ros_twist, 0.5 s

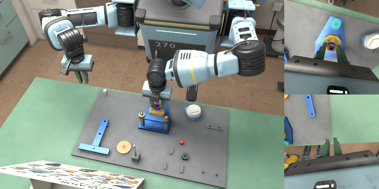R 411 -342 1085, 1 0 -100, 16 -99 0, 14. L 404 -32 982, -1 0 -100, 3 100 0, 33. Base. Camera 1042 96 1843, -61 -18 -77, -23 97 -5

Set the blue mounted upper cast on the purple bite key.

right_twist: {linear: {x: 0.000, y: 0.000, z: 0.000}, angular: {x: 0.00, y: 0.00, z: 0.00}}
right_gripper: {position: 0.014}
left_twist: {linear: {x: -0.003, y: 0.011, z: 0.035}, angular: {x: 0.00, y: 0.00, z: 0.03}}
left_gripper: {position: 0.033}
cmd_vel: {linear: {x: 0.000, y: 0.000}, angular: {z: 0.000}}
